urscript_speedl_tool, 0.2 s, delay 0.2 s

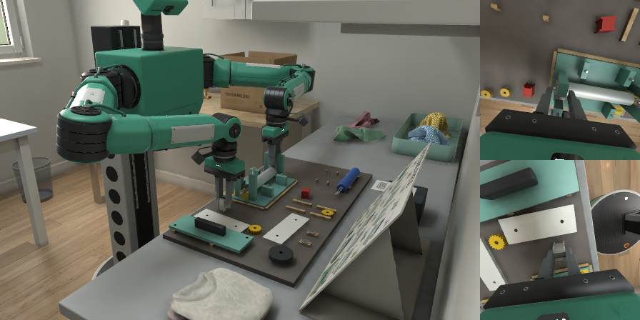R -42 489 981, -1 100 -1, -80 0 60, 22. L 120 456 1209, 0 100 0, -51 0 -86, 32. Base. Camera 546, 0 36 93, 100 -1 0

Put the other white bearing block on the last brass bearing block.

speedl(in_tool([-0.055, -0.012, -0.188, 0.02, -0.01, -1.09]), a=5) # right
rq_move(255) # right
speedl(in_tool([0.095, -0.044, -0.104, -0.01, 0.01, 0.68]), a=5) # left
rq_move(180) # left
set_base([0.000, 0.000, 0.00])
